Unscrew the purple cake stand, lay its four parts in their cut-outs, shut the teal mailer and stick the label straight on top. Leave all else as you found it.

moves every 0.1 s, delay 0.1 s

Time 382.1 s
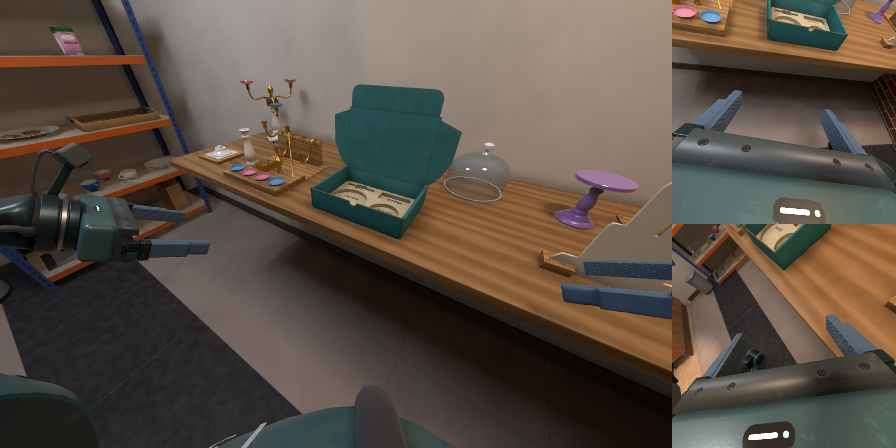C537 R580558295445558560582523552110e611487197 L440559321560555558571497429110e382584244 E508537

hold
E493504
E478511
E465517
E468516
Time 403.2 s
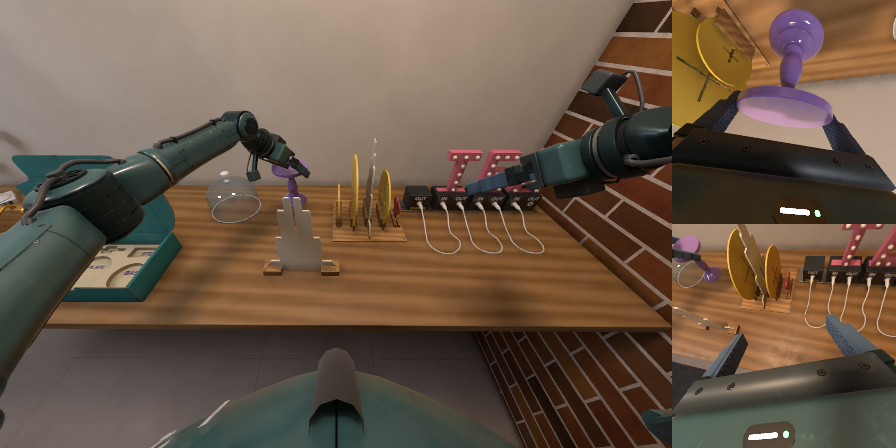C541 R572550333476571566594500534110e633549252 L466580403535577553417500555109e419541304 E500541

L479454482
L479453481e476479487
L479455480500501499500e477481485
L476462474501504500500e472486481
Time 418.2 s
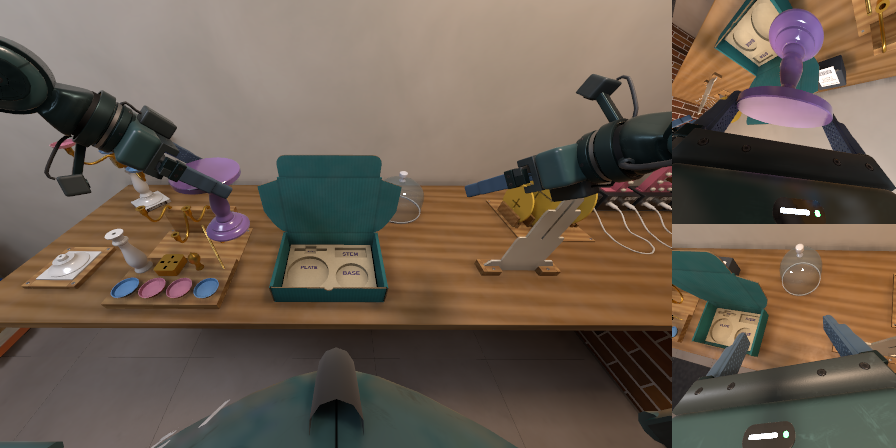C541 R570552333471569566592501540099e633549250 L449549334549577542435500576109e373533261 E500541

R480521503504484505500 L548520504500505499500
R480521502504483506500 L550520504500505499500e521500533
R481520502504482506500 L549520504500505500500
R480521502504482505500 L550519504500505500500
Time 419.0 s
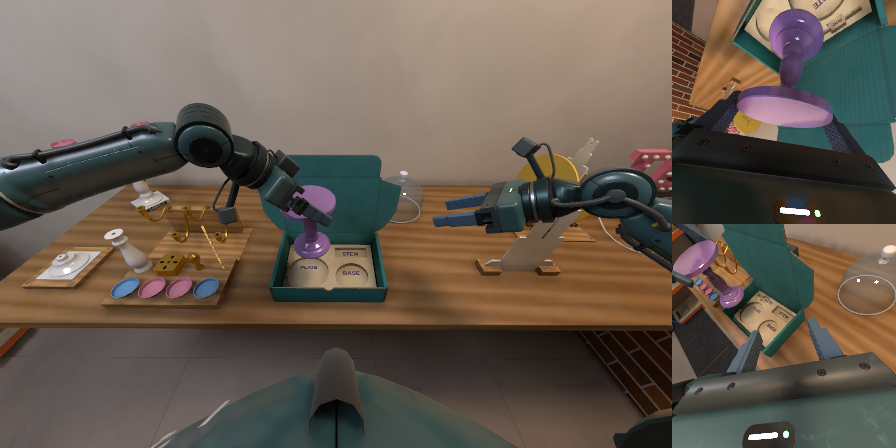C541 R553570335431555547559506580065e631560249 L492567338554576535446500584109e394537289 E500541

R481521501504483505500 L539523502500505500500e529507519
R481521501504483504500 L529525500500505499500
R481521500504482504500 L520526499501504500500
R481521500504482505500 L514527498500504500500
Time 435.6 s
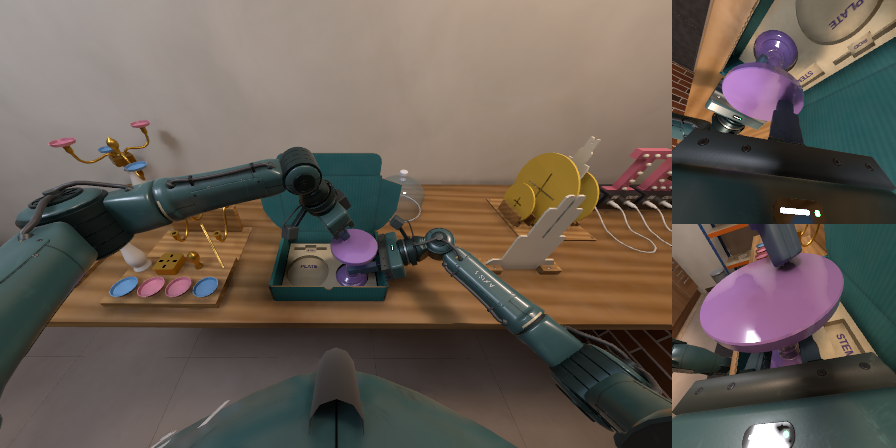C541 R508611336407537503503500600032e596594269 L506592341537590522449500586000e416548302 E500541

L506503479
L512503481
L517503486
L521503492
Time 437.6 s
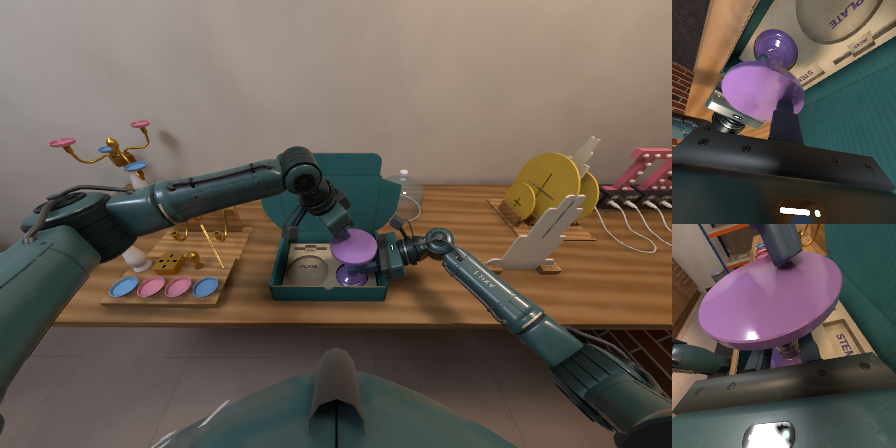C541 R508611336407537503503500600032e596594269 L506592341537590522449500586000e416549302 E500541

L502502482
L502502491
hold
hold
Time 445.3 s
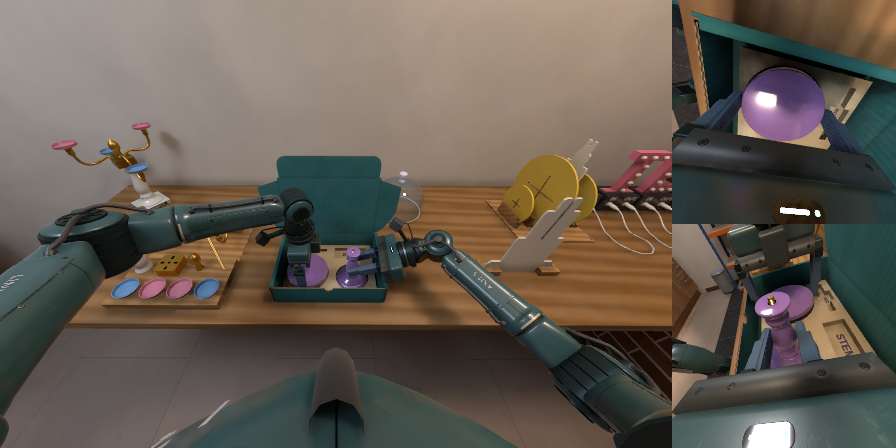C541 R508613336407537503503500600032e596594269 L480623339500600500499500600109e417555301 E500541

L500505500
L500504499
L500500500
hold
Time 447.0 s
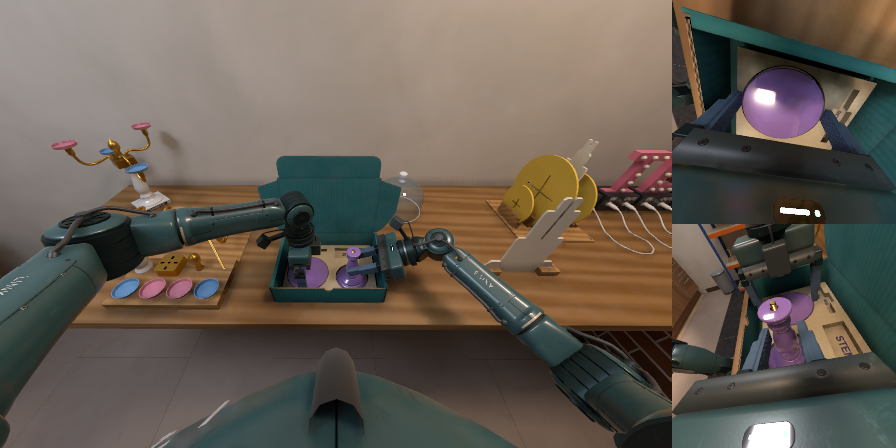C541 R508611336407537503503500600037e596594269 L480625339500600501499499600110e417556301 E500541

R500489500 L489482500
R500495500500500500495 L491479500
R500499500500500500495 L491473500
L490466499500499499495
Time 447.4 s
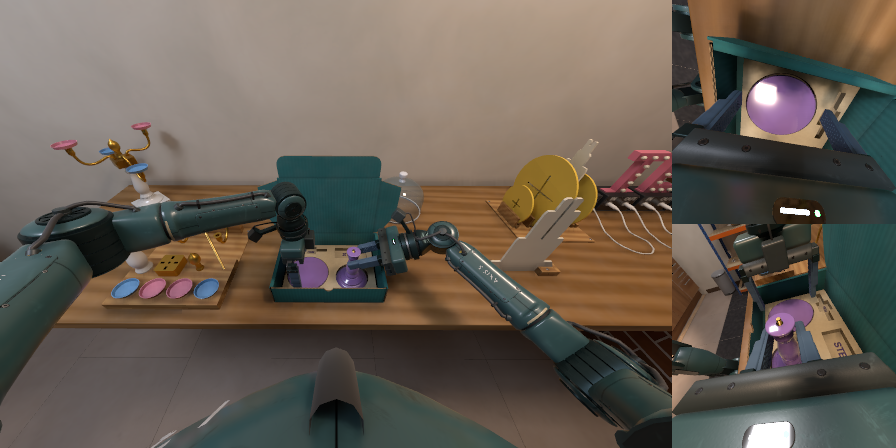C541 R508606336407537503503500600032e597592270 L476618339500600501499499600110e413553300 E500541

R500494500500500500495 L486467496501495495500
R500484500 L482473494502490491495
R500475500500500500495 L479478493503487489500
R500469500500500500504 L478480492504486488495
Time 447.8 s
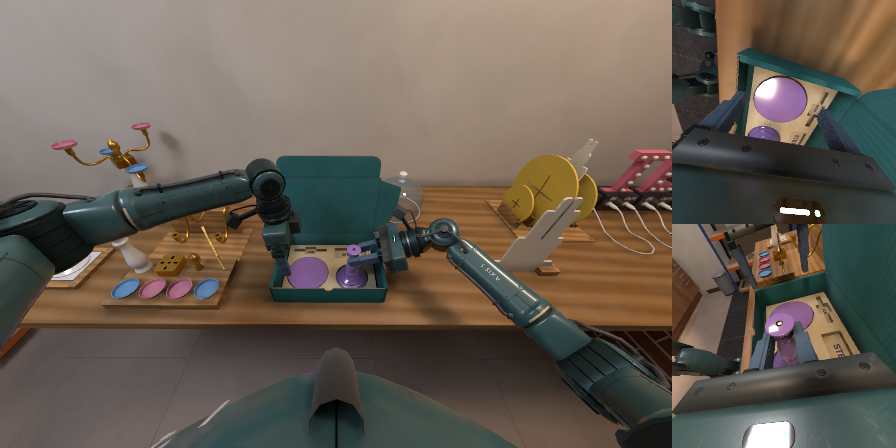C541 R508603336407537503503500600026e598591271 L470604338508600503491498600100e403548295 E500541

R500466500 L478481492504486488500e464494471
R500466499500500500504 L478481493503486488495
R500469501500500498500 L478480493503486488500
R500474505501501495500 L478481493504487488495
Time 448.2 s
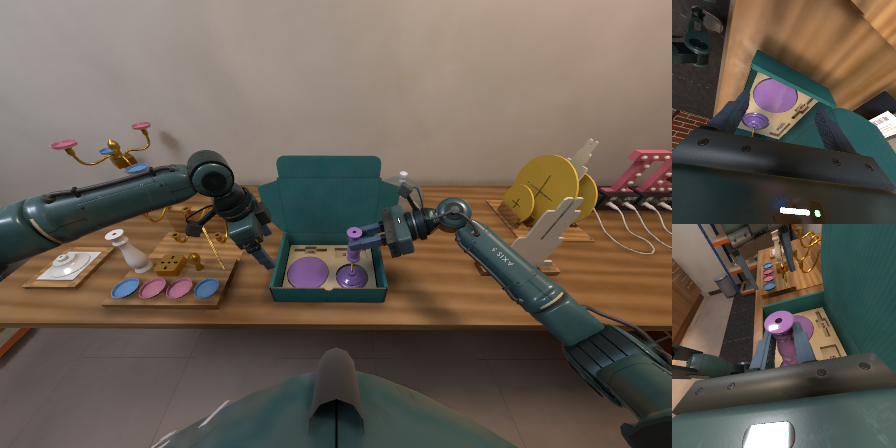C541 R508588336407538503503500600024e600587274 L461595335524596512469495595090e387546283 E500541

R501482510502502488500 L477481493504487488500
R502492515503503480500 L478481493503487489495
R503498519504504476500 L482484494502489491500
R503502520504504474500 L487490496502492493495
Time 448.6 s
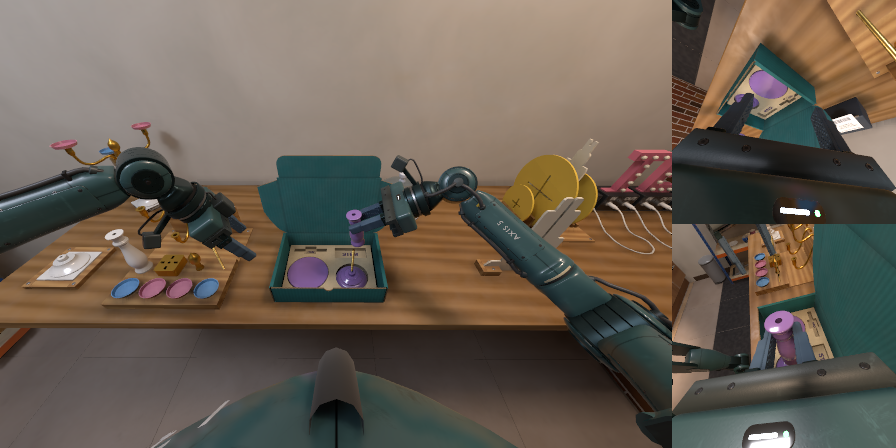C541 R509581340416554507505496600024e600577283 L451587331537590524449497586080e376544267 E500541

R502507518504504474500 L493494498501495496500
R500512514504504474500 L497497500500498498495
R499517511505505474500
R498519510505505473500 L500501500500501500495
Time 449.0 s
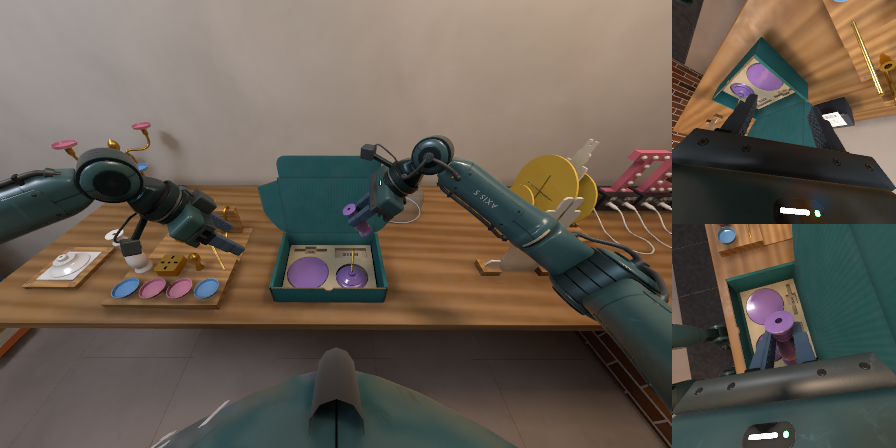C541 R509584348444581515508487599024e594565294 L447583330541586529442500582070e373543260 E500541

R497520510504504474500
R497520509504504474500 L500500500500500500495
R497520509504504474500
R497519509505504474500 L501500500500500500495
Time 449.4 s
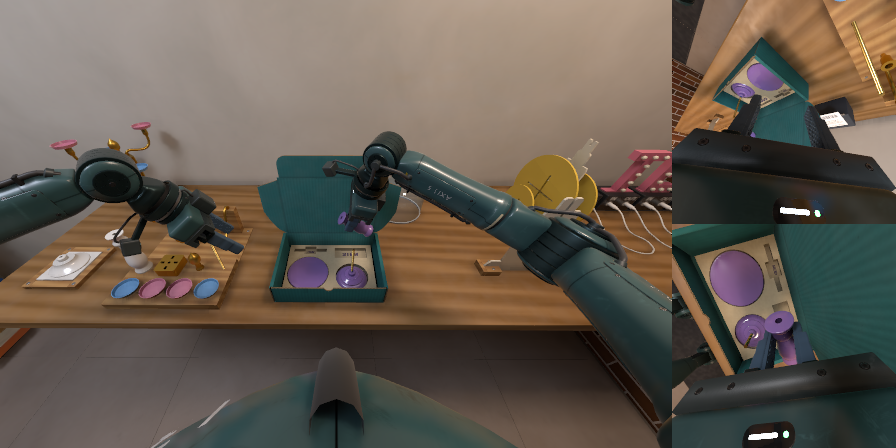C541 R509593352481595524507477597024e582558302 L447584330541586529443500582060e373543260 E500541

R498518508505504474500 L500500500
R498518508504505474500 L500500500500500500495
R498520507503504478500
R498525505503502484500 L500500500500500500495
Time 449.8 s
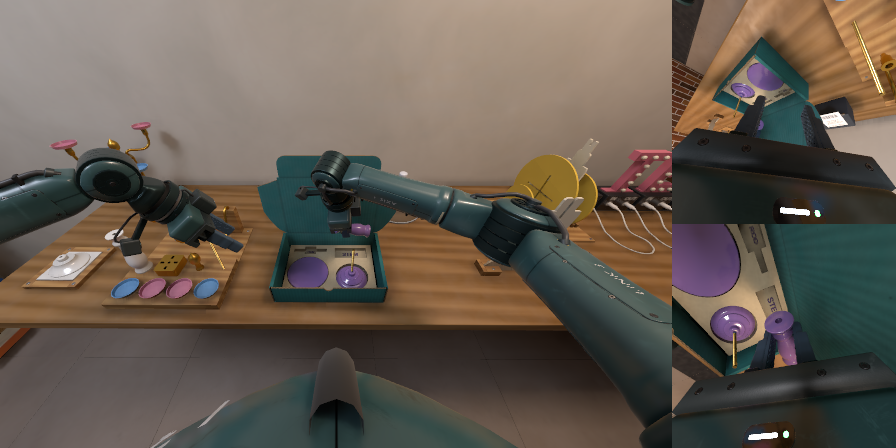C541 R508601356522593530503469595024e563554306 L447584330541586529443500582050e373543260 E500541

R499528503502501491500
R499527501 L500500500500500500495
R500523500 L500500500
R500521500500500500500 L500500500500500500495
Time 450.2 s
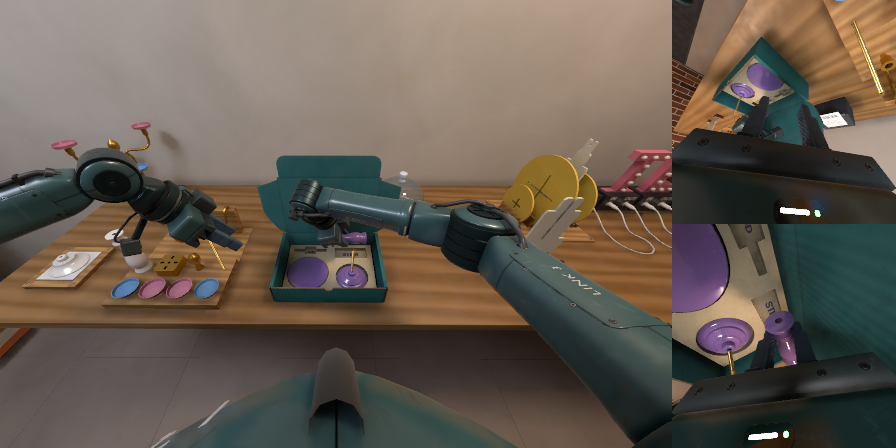C541 R507612357537587532499466594024e553557306 L447584330541586529443500582040e373543260 E500541

R499514500
L500500500500500500495
hold
R501500500
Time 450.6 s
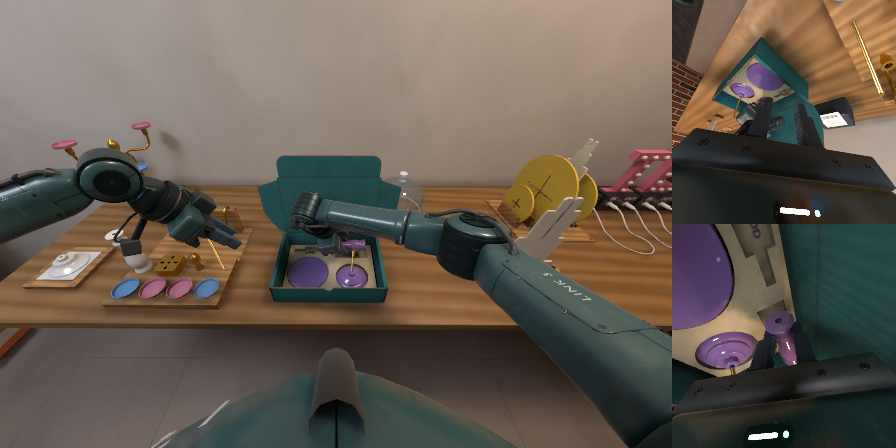C541 R507618357537587532499466594024e552560305 L447584330541586529442500582030e373543260 E500541

hold
hold
hold
R501503500
R502507501
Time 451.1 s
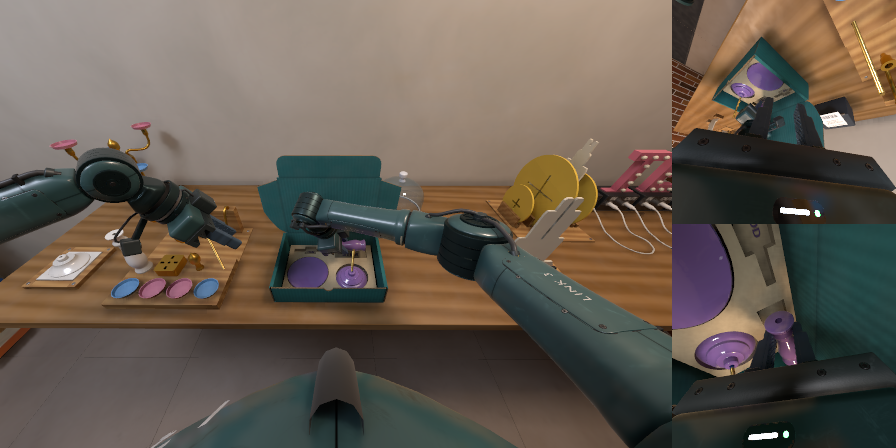C541 R507619357537587532499466594024e552560305 L447584330541586529443500582030e373543260 E500541

R502508501
R501507501
R500506501
R500505500500499500510
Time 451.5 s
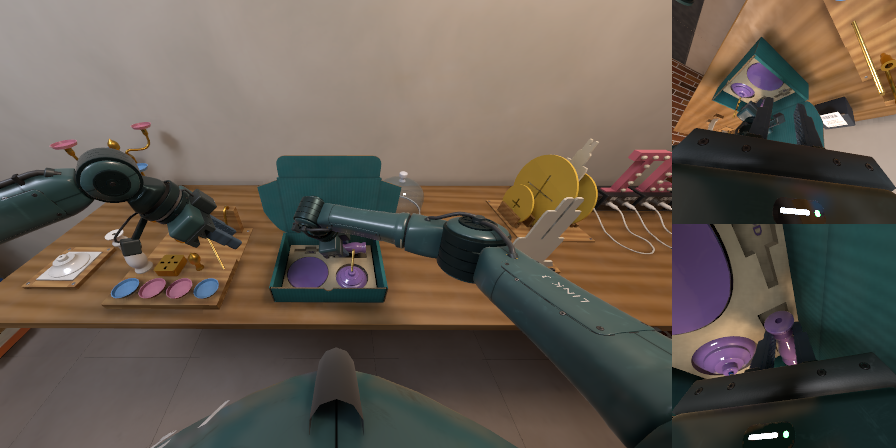C541 R508622358537587532499466594024e552561304 L447584330541586529443500582030e373543260 E500541

R500503500500499500506
R500501501500500500500
hold
hold
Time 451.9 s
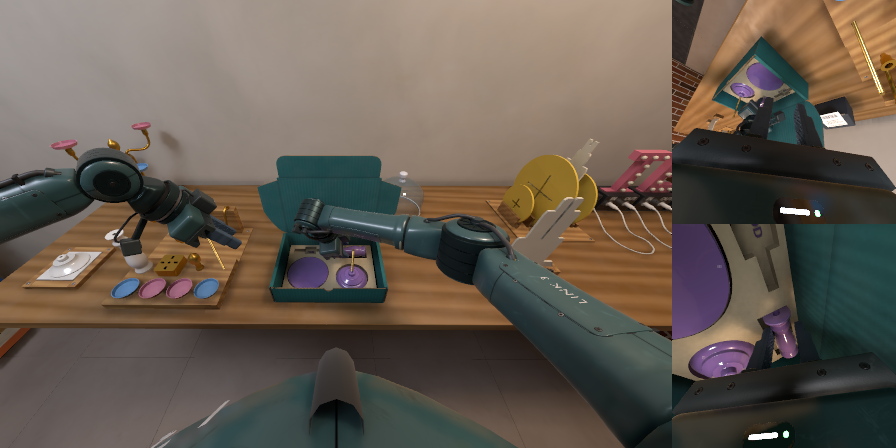C541 R508623358537587532499465594030e552562304 L447584330541586529443500582030e373543260 E500541

hold
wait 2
R500493500e501501500
R499486499
R497481497
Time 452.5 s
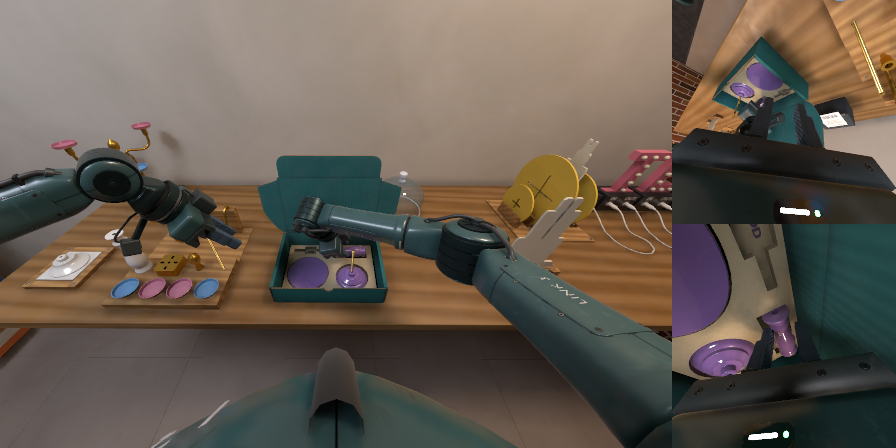C541 R507621358537587532499466594030e552562304 L447584330541586529443500582030e373543260 E500541

R495479495500501501500
R498477493498503503500
R504476493497506506500
R510476494495509509500
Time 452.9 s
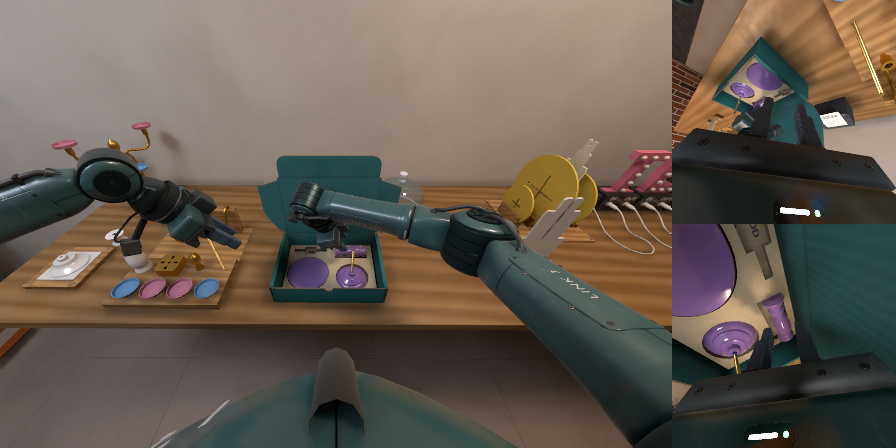C541 R507611356535589530503467594030e554558305 L447584330541586529443500582030e373543260 E500541

R514477494494511511500
R513478492493512512500
R511479488493512512494e523493500
R506484482494512512500e525491499
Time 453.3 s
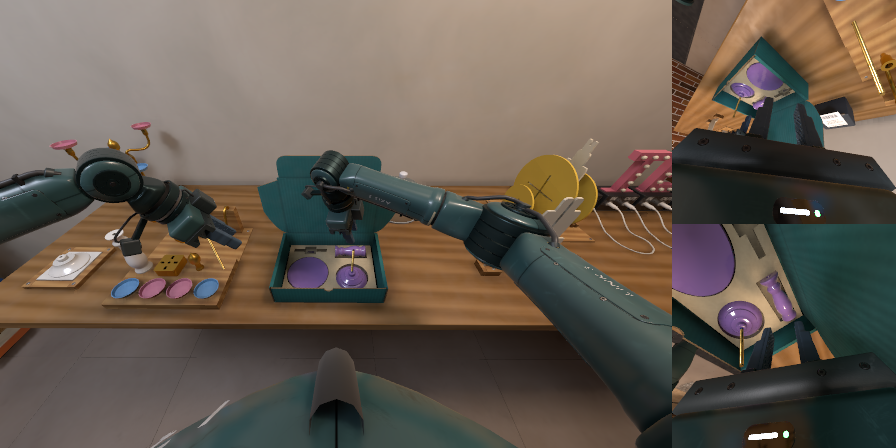C541 R512601352523596516524478595030e563556306 L447584330541586529443500582030e373543260 E500541

R501488476494512512500e524490499
R498490472493511512500e524493497
R497491473493510511500e520499496
R498493479495508508500e516500496
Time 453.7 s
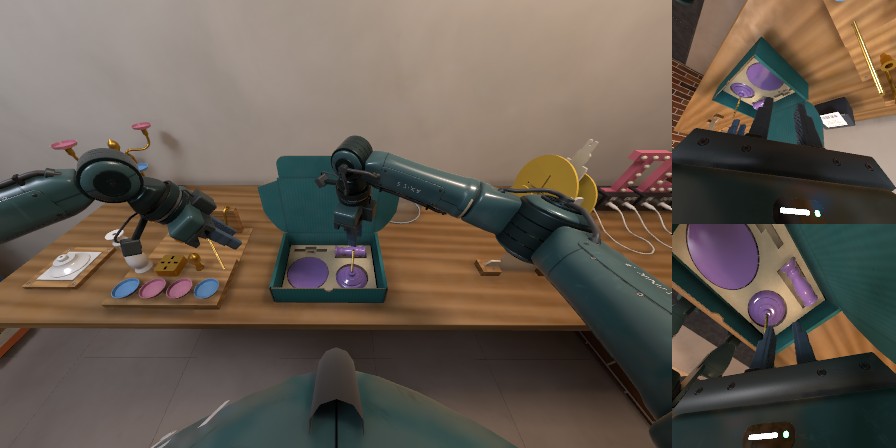C541 R512596341507600504543493590024e574552305 L447584330541586529443500582030e373543260 E500541

R498496486497506505500e509499498
R499498493498503503500e505499499
hold
R500500501500500500500
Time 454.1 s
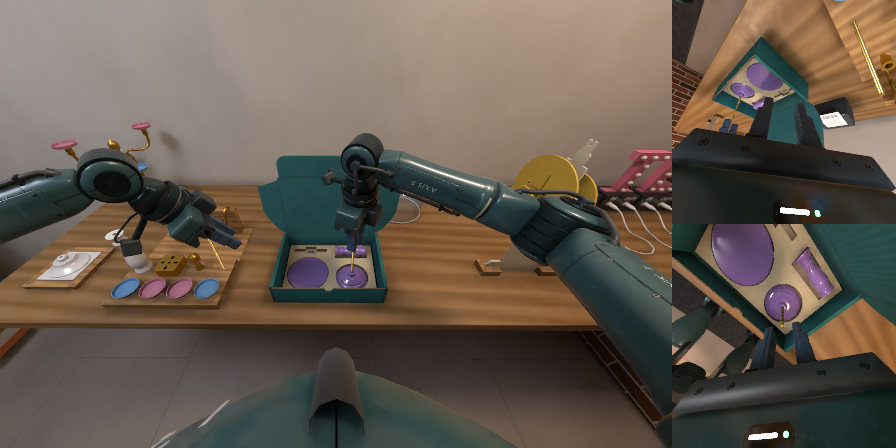C541 R512594336500600500549500587024e579552304 L447584330541586529442500582030e373543260 E500541

R500500501
hold
hold
R500506500500522500494
R500511500500544500500
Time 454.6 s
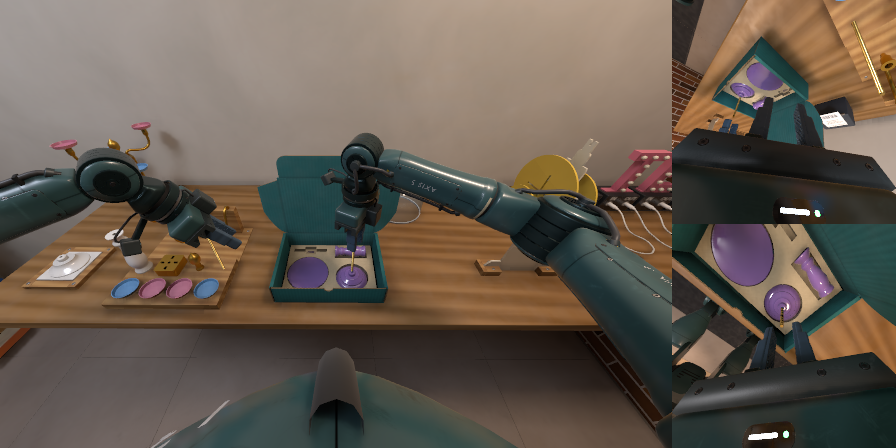C541 R512594336500600500549500587024e579552304 L447584330541586529442500582030e373543260 E500541

R499513499500551500500
R499512499500551500500
R500513499500552500500
R500513500500552500500
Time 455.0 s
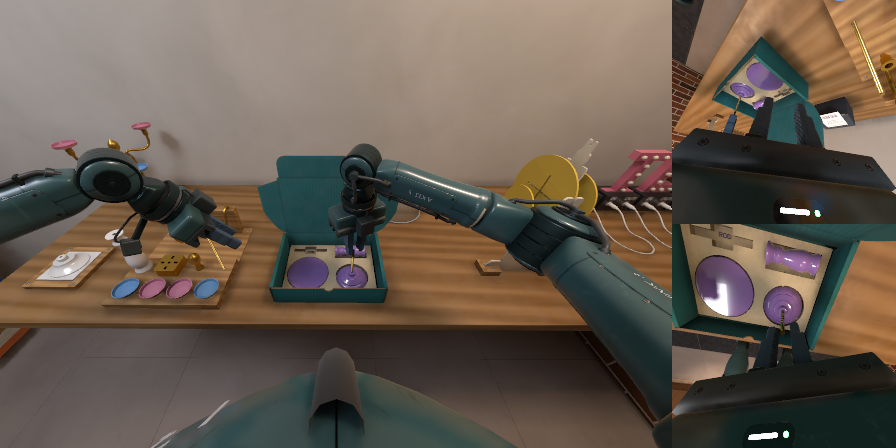C541 R512599336500600500594500533018e578556303 L447584330541586529443500582030e373543260 E500541

R500513499500552501500
R500512499500552500500
R500512499500551500500
R499512500500551500500
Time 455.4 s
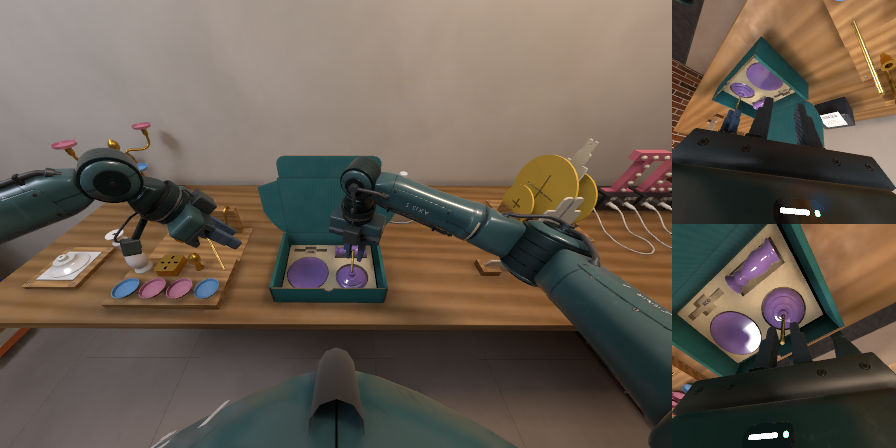C541 R512605336500600500590500456018e578562302 L447584330541586529443500582030e373543260 E500541

R499507500500551500500
R500502500500552500500e500502499
R500500500500552500500
R500500500500548501500
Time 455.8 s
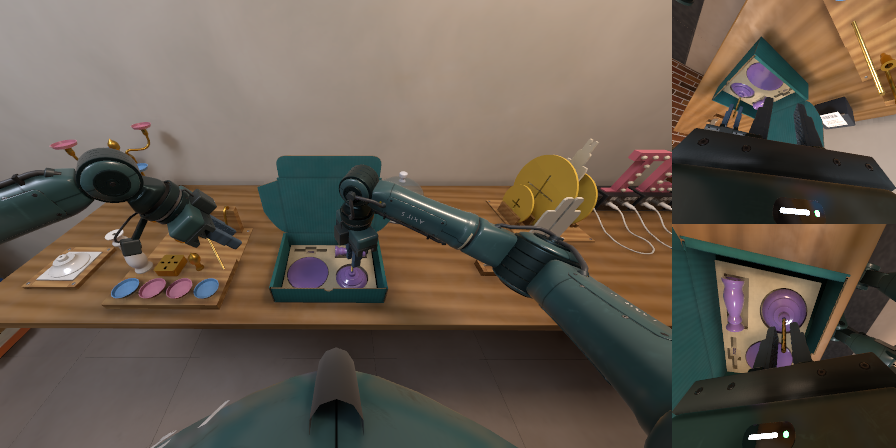C541 R511608336500600500532500405018e577566301 L447584330541586529443500582030e373543260 E500541

R500500500500530501500
R501500500500510500500
R500500500
hold
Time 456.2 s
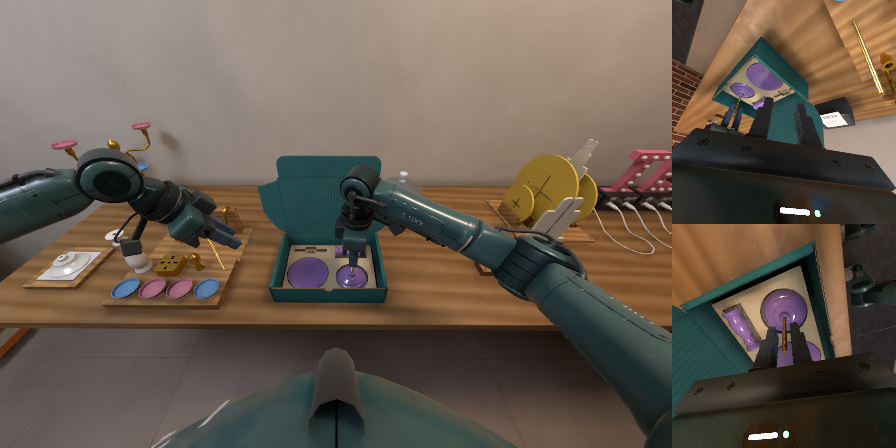C541 R512608336500600500486500401018e576567300 L447584330541586529443500582030e373543260 E500541

hold
hold
R499500500
R498500500500500500482
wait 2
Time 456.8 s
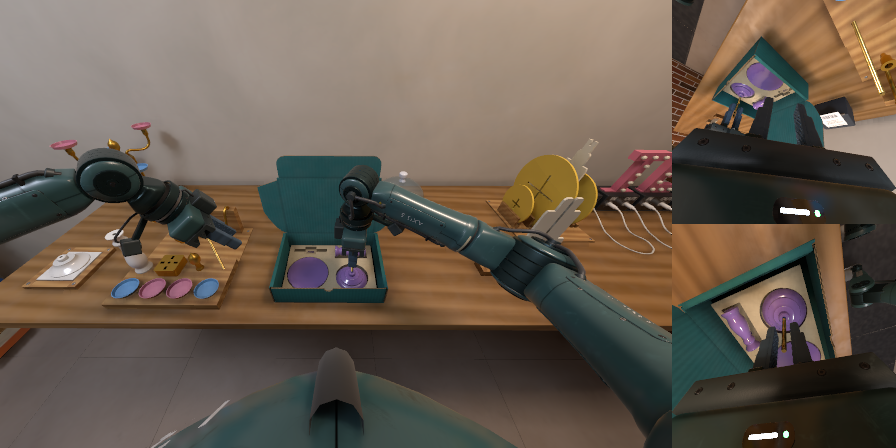C541 R511608336500600500486500401017e576567300 L447584330541586529442500582030e373543260 E500541

hold
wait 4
R500501500
R500504500
R500506500
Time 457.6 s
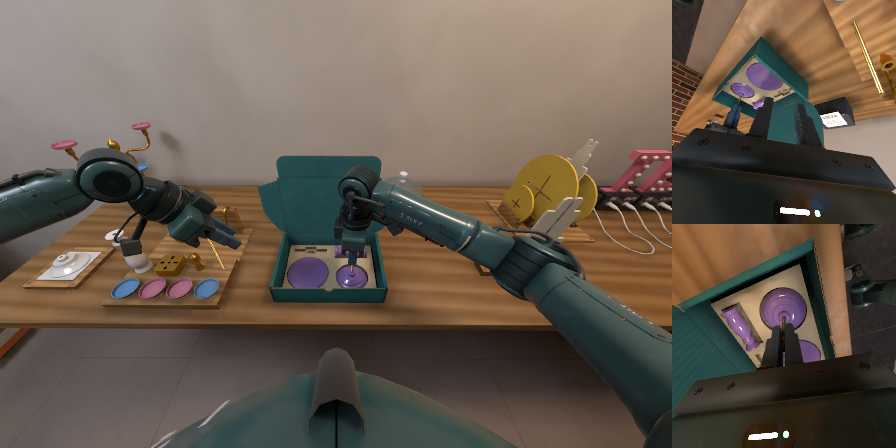C541 R511608336500600500486500401005e576567300 L447584330541586529443500582030e373543260 E500541

R500507500
R500507500500490500500
R500507500500472500500
R501507500500459499500
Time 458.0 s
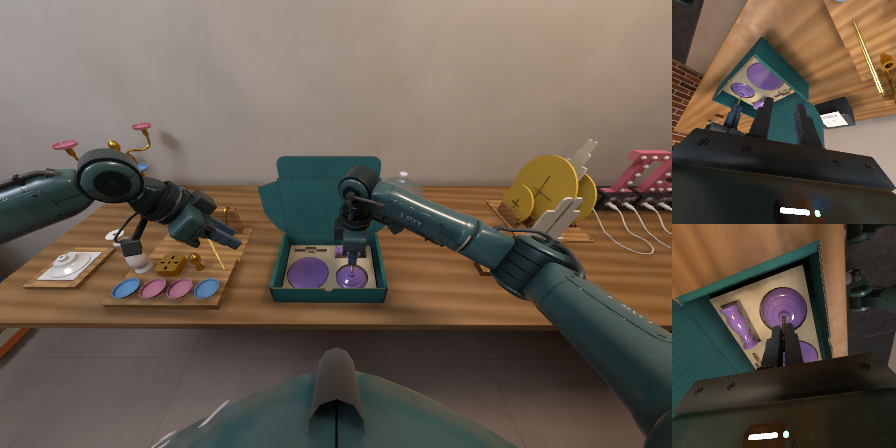C541 R511608336499600500498500400005e576567301 L447584330541586529443500582030e373543261 E500541

R501507500500454499500
R501506501500454500500
R501506501500454500500
R500507501501454500500
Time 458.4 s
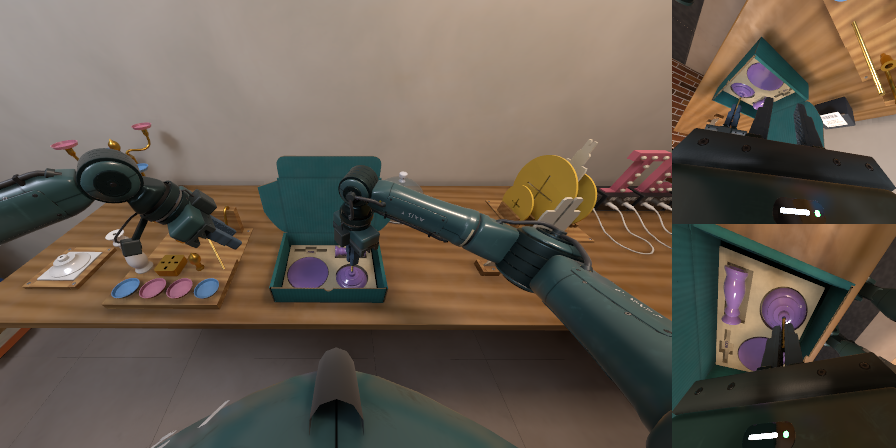C541 R511608336500600499561500421005e577564302 L447584330541586529443500582030e373543261 E500541

R500507501501454500500
R500506501501454500500
R500507501501454500500
R500507501501454500500
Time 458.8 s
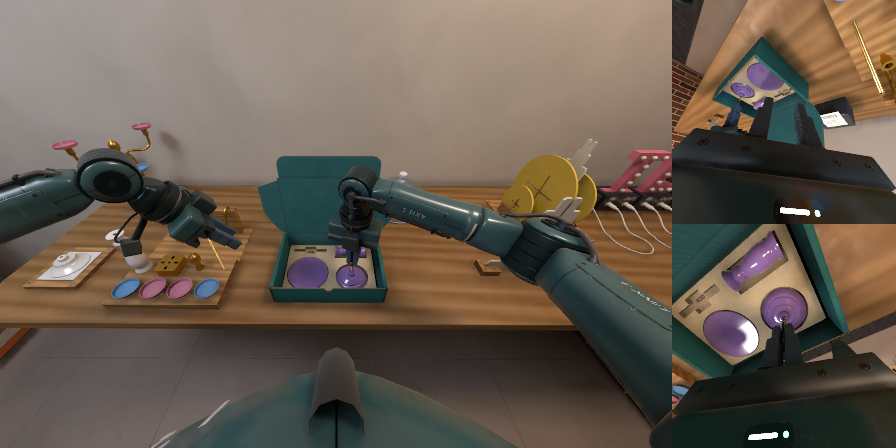C541 R511608336500600499598500478005e578561303 L447584330541586529442500582030e373543261 E500541

R500506501500454500500
R500506501500454500500
R500507501501455500500
R500507501500455500500
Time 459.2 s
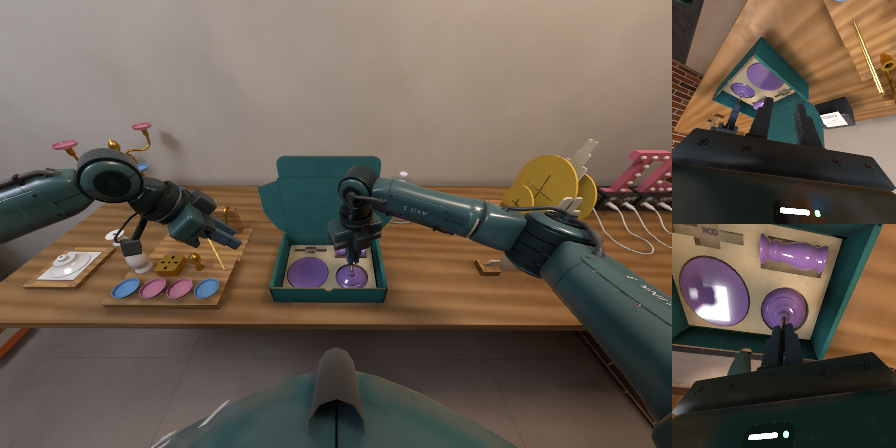C541 R511608336500600500589500545005e578557303 L447584330541586529442500582030e373543261 E500541

R500507501500454500500
R500507500500454500500
R500507500500454500500
R500507500500454500500
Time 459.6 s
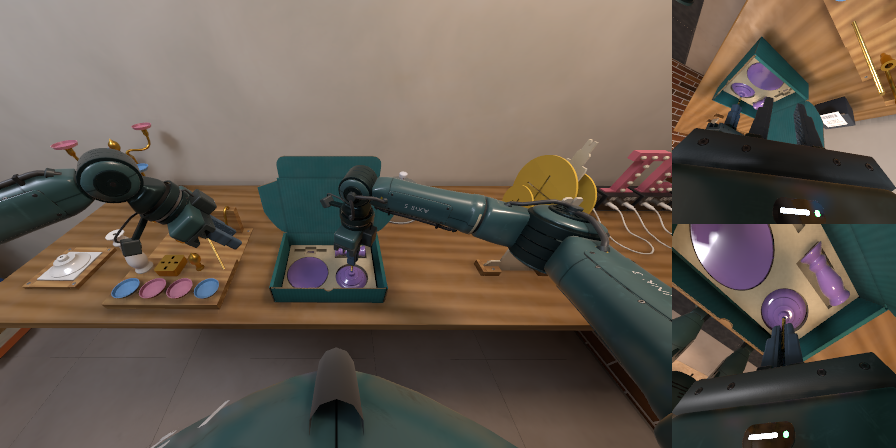C541 R511608336500600500540500592005e579555304 L447584330541586529443500582030e373543261 E500541

R500507500500454500500
R499507500500454500500
R499507500500454500500
R500508500500455500500
